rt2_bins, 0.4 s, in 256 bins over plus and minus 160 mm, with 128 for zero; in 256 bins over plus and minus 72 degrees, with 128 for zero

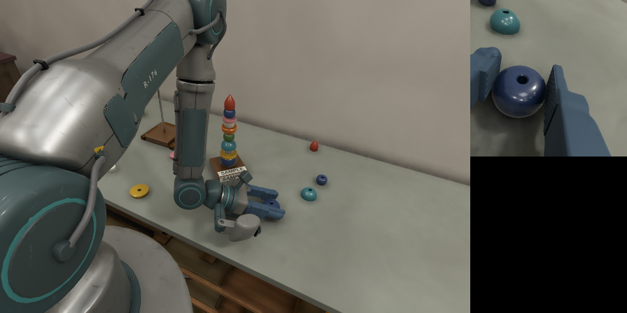R 475 -157 807, 46 -80 -39, -87 -50 0, 51. Base. Camera -17 -240 1352, 73 32 -60, 42 -90 4

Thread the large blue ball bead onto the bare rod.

0 126 148 148 128 128 128 139 128 128 128
